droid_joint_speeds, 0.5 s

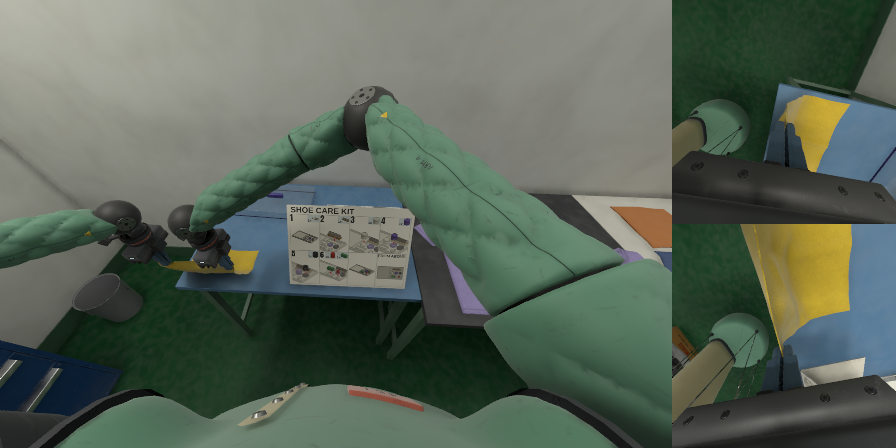R joints 93 -15 -116 90 -85 70 17, 519 351 143, -1 -14 -99, 100 -6 0, 2. L joints 89 88 -114 120 -103 68 121, 532 559 145, 0 -1 -100, 100 -6 0, 2. Torso joints 816. Base. Head 0 48. Camera 141 11 773, 66 -1 -75, 0 -100 1

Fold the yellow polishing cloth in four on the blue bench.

[-0.02, 0.01, -0.01, -0.06, 0.01, 0.01, -0.06, 1.00, 0.02, -0.07, -0.03, -0.07, 0.02, -0.02, 0.00, 1.00, 0.001, 0.000, 0.000, 0.000, 0.00, 0.00]
